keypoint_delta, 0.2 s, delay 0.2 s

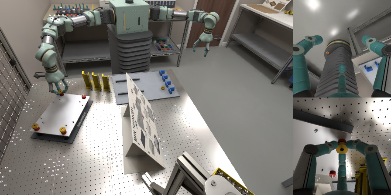R -481 677 736, 0 100 -1, 36 1 93, 22, tips 0 -19 146, 16 8 146, -16 9 146. L 467 588 1168, 1 100 0, 20 0 -98, 94, tips 0 55 146, 47 -27 147, -47 -27 147. Base. Camera 767, 4 69 72, 100 -6 0

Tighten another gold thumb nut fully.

R501500498486500538509499468t500511495i482494491m515491492 L500500500499500504501500496i501500500m500500499 B500500500
